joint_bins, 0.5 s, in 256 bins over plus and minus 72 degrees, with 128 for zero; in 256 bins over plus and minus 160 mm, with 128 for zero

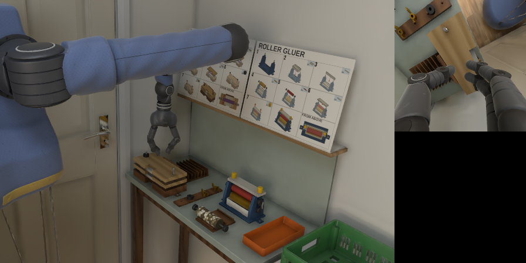R joints 97 19 -112 99 -70 4 34, 741 -8 159, -1 -1 -100, -71 70 0, 21, tips 0 -22 176, 15 22 178, -15 21 178. Torso joints 810. Base. Camera -421 -1088 837, 74 57 -35, 63 -78 5

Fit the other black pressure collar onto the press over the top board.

130 147 123 140 130 124 124 36 128 128 128 128 128 128 128 128 128 127 128 128 128
